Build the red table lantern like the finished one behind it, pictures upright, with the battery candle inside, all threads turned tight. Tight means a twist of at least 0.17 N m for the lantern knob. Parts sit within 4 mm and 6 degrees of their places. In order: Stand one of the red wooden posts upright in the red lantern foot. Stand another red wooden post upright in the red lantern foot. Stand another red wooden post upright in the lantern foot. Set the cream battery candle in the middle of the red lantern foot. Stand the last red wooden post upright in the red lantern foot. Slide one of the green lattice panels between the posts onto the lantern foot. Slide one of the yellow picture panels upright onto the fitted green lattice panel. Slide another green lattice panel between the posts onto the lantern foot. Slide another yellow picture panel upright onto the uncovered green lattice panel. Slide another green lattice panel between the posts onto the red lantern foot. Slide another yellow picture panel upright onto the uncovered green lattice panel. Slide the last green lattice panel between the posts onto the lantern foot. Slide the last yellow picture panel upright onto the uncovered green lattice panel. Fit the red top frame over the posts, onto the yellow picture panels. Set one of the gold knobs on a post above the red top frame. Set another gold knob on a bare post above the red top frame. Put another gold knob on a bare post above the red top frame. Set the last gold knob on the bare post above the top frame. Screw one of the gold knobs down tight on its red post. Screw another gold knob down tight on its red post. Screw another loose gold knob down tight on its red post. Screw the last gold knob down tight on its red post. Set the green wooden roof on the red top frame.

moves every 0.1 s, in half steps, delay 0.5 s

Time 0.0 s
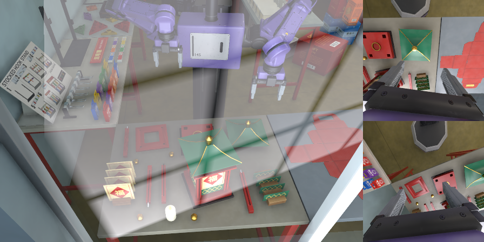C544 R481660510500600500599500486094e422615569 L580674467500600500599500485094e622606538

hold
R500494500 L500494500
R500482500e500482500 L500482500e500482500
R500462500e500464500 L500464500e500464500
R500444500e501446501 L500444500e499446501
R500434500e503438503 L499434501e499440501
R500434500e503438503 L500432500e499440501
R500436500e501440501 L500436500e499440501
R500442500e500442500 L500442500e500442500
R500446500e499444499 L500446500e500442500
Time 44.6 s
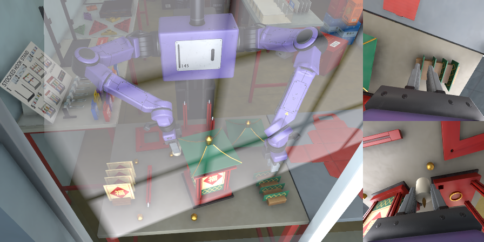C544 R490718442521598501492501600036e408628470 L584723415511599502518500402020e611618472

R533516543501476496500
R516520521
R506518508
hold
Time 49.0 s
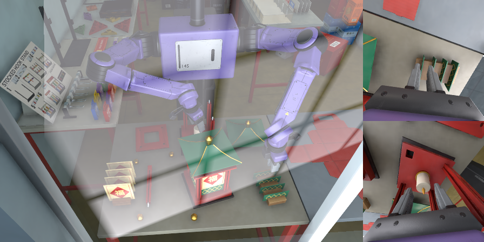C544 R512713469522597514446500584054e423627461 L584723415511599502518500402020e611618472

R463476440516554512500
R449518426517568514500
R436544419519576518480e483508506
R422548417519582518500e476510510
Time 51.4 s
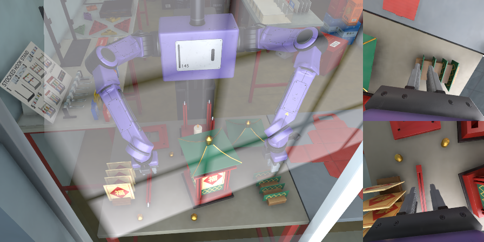C544 R460723412501597525600497508034e426624461 L584723415511599502518500402020e611618472

hold
R500500500
hold
hold
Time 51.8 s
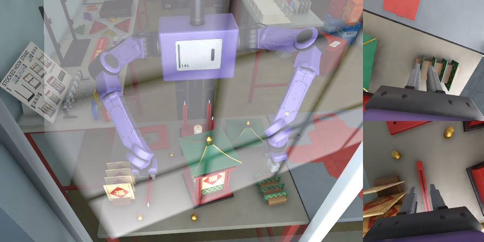C544 R459728411499597526600500505034e428628459 L584723415511599502518500402020e611618472

hold
R500508500
R500520500
R500538500
R500552500
R500552500
R499542501
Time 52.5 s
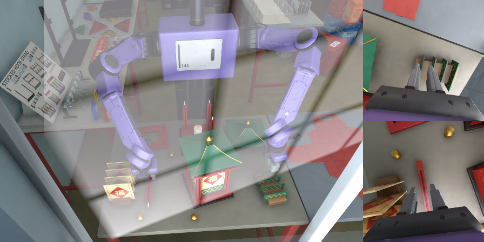C544 R459728411499597526600500505034e428628459 L584723415511599502518500402020e611618472

R499526501500502500500
R499512501500500500466
hold
R500500500500500500500
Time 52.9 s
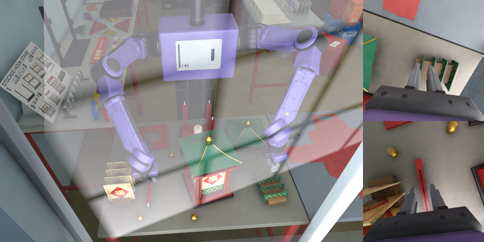C544 R459734411499597526600500505034e429631458 L584723415511599502518500402020e611618472

hold
hold
hold
hold
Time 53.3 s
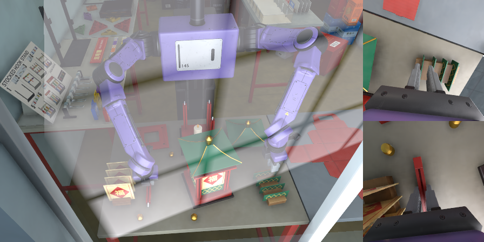C544 R459738411499597526600500504017e430634457 L584723415511599502518500402020e611618472

hold
R500498500
R500486500
R500470500
R500448500
R501432501e482462513
R504432507500494494500e471462519
R509442517501488484500e459472522
R519454535498474468500
R529460553495460451500
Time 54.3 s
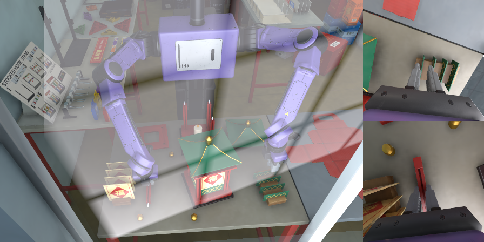C544 R459737411499597526600500504017e430633458 L584723415511599502518500402020e611618472

R538464570489450437500
R546462580483442428500
R550462584477440423500
R553462584470440421500
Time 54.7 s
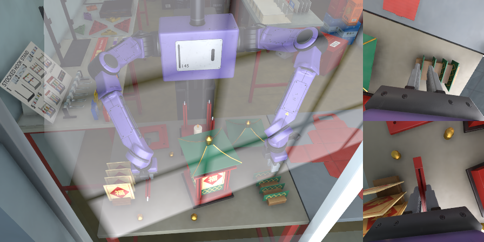C544 R459727412500597525600498507017e426627460 L584723415511599502518500402020e611618472

R554460582463442423500e397558596
R554460579457446423500
R557458577450450425500
R561458572447454425500
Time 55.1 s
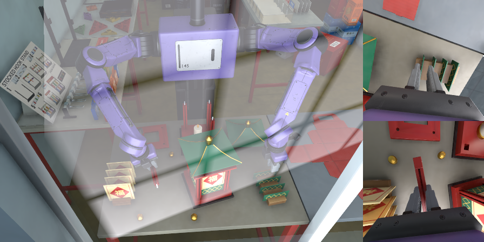C544 R464721421523594524591471530017e411626468 L584723415511599502518500402020e611618472

R568460565440458426500
R575464561436462428500
R580470555432468429500
R583478552431474434500
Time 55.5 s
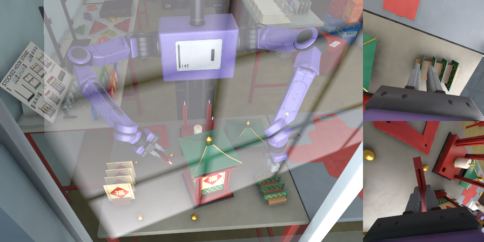C544 R472715434553583520558448562017e395634482 L584723415511599502518500402020e611618472

R580486546434482439500
R573496539439490448500
R554510527454494461500
R536522518471498475500
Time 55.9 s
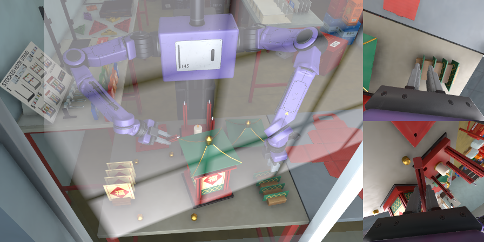C544 R483709445578561514519455587017e387642494 L584723415511599502518500402020e611618472

R517526508
R509522503494500494500
hold
R501506501
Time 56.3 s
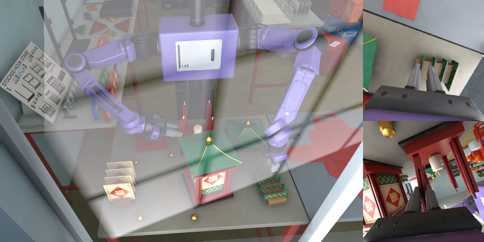C544 R495706452593536508497487599017e386650497 L584723415511599502518500402020e611618472

hold
hold
hold
hold
